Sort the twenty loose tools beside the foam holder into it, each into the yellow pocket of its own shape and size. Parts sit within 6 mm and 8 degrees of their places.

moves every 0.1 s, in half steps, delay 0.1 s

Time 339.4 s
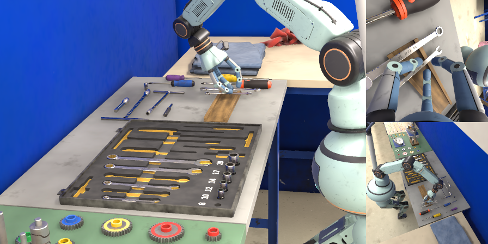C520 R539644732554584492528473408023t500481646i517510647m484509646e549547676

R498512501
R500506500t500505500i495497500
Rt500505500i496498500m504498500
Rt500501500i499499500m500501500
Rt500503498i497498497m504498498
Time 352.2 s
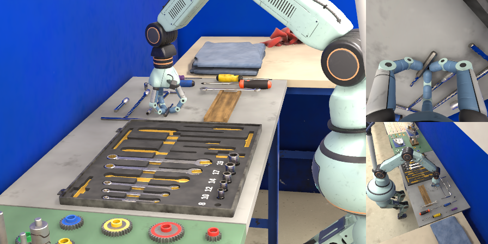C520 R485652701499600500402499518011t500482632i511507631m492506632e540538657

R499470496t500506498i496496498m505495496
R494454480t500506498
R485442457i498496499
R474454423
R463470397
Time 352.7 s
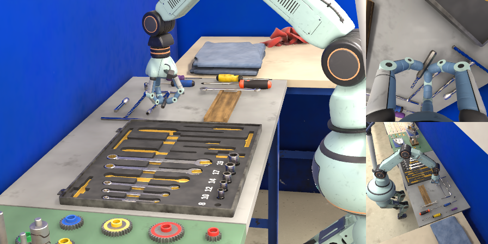C520 R483641694499600501402499518009t500483632i508507631m493507632e543532653

R459486383
R459496383499502498500
R461500382
R459500380i499496498m504494495
R461500382
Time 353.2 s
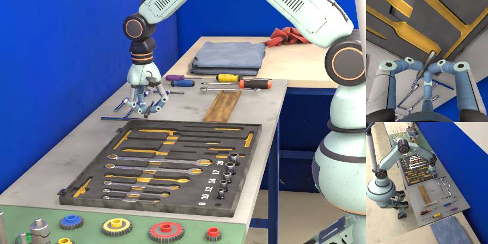C520 R472639662500600501402500519009t500483632i508507631m493507632e540528639

R459500383
R458500381498502501500
R461500382
R459500380
R459500383500502500500
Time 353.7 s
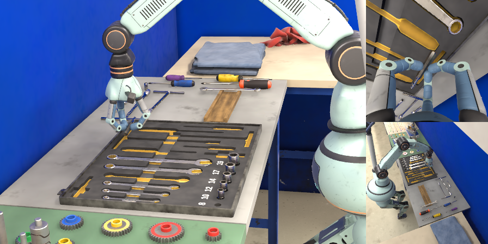C520 R461639629500600501402500520009t500483632i508507631m493507632e535530625

R459502383
R459500383
R461500382498502501500
R459500380i500495498m503493495
R459502380
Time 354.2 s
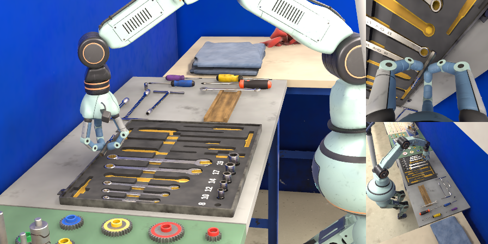C520 R449639597500600501402500522009t500483632i508507631m493507632e528539611

R460504384
R464510394
R470518409498502501500
R478524440
R487524467
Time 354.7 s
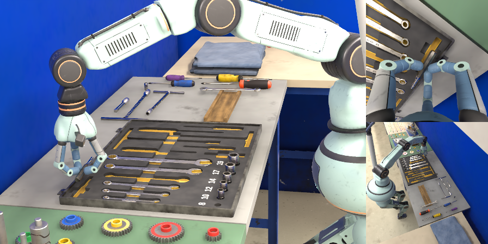C520 R440641568500600501403500523009t500483632i508507630m493506632e521557595

R494514487
Rt500506496i501495499m503493496
R500500500
hold
hold
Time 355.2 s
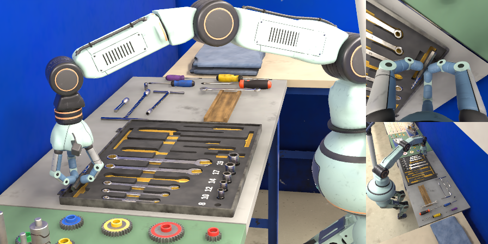C520 R439644566500600500403500523009t500483632i508506630m493506632e519563593

R501504502496502501500
R499508503492504503500
R501510504491506501500
R501512504491504501500
R501514502494502502500
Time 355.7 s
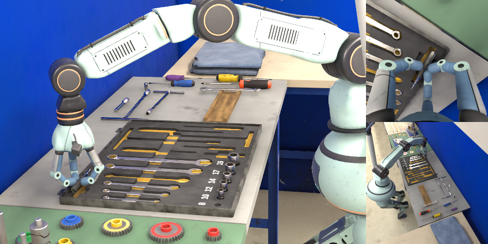C520 R439646566499600495403500526009t500483632i508506630m493506632e519561594

R500512500t500505498i501497500m502495497
R500510500t500502499i500499500m501498499
R500506500t500499500i501501500m499501500
R500502500t500497500i503502500m497502500
Rt500496500i504502500m496502500
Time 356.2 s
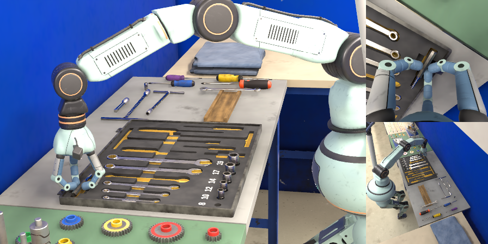C520 R439648566498600493404500526010t500482633i509507631m493507632e519560595

Rt500497500
Rt500501500m496502501
Rt500502500
Rm496502501
R500500500
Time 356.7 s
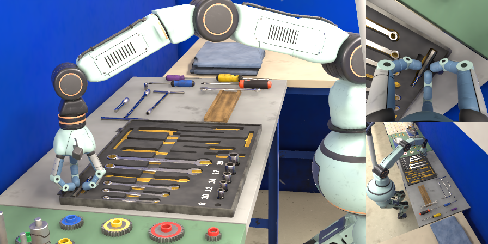C520 R439649566498600493403500526016t500480633i512508631m490508631e519561595

R500488500
R501472504t500498500i503502500m493504501
R508460526i504502501m494502501
R517456554i505502501
R527466586502500499500m498499500
